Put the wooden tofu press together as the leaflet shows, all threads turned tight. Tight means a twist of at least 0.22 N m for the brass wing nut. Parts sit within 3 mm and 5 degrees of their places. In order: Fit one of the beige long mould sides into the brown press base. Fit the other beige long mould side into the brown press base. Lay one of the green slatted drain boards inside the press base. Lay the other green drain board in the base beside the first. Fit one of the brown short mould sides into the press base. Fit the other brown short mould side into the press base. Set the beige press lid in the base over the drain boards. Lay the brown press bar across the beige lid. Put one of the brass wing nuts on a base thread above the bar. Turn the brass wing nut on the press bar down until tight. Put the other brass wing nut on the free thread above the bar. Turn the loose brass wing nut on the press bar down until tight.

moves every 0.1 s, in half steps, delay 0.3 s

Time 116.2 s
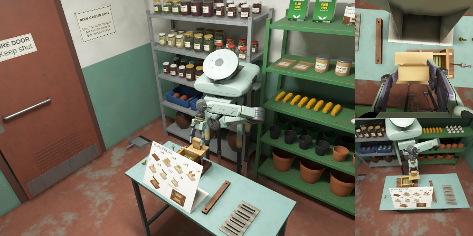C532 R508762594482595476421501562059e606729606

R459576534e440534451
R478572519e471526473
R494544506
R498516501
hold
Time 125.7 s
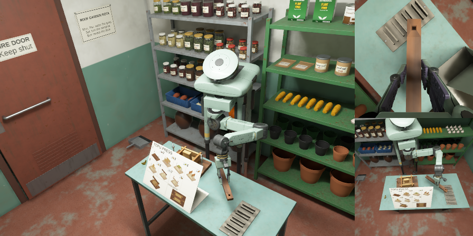C532 R544789532505596474401500484033e611753600

R532464508496464497500
R533464509495464496500
R534466511495464496500
R535466510495464496500
R537470509494464497500
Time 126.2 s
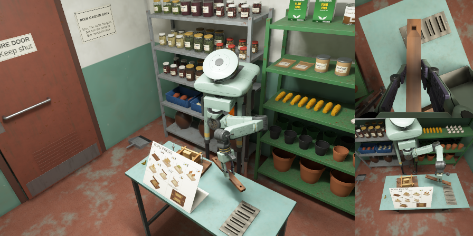C532 R552779534515596476412502452033e611742604

R538476511494466497500
R538490511494474497500
R534502508496482497500
R521506504497490499500
R508502502500496500500
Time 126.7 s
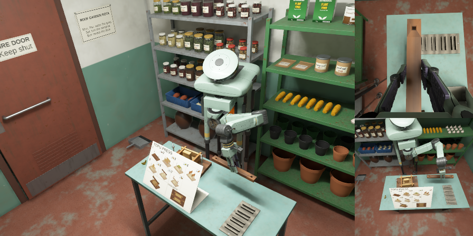C532 R561771537526594477433501426033e612735609

hold
hold
hold
Re501518490
Re503530485
hold
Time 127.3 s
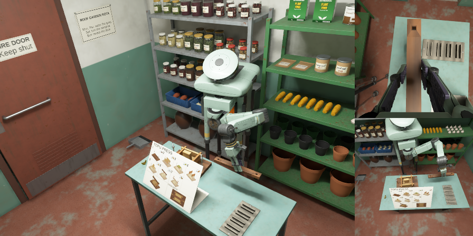C532 R566771538529593478439500421033e613734611

hold
hold
hold
B499497500
B498493500
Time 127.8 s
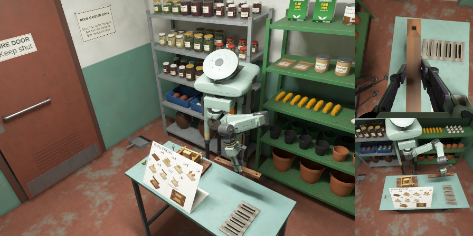C532 R566771538529593478439500421033e614738609

R498498501 B498488500
B497484500
B496480500
B494476500
B493472500
B493469501
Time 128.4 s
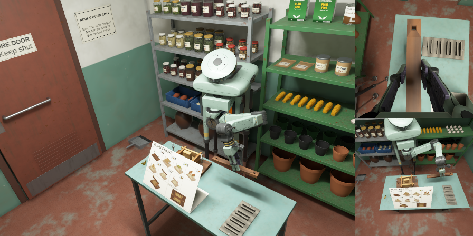C532 R563771541529593478439500421033e610738612

B493467501
B492463500
B491460500
B490458500
B490457500
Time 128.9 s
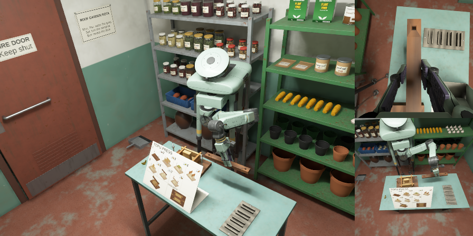C532 R552771551529593478439500421033e599738622

B490456500
B490456501
B490454501
B490454500
B490454500
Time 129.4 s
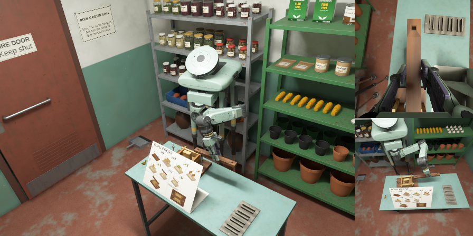C532 R537771565529593478439500421033e583738637

B490456500
B490458501
B490458501
B491460500
B492463500
